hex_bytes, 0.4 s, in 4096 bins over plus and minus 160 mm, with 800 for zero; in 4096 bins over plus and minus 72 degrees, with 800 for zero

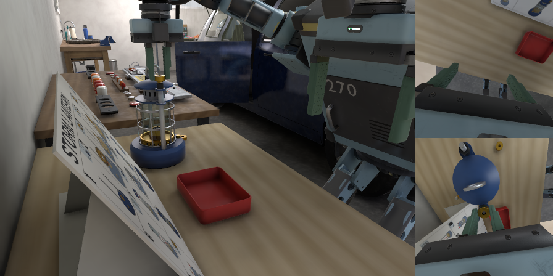R -113 110 695, 0 100 0, 93 0 37, 25. L 185 111 359, 0 100 0, -48 0 88, 110. Base. Camera 349, 0 36 93, 100 0 0

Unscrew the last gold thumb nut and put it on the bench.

7FB8047FF7FC7F42ADFFF800800800800800800000800800800
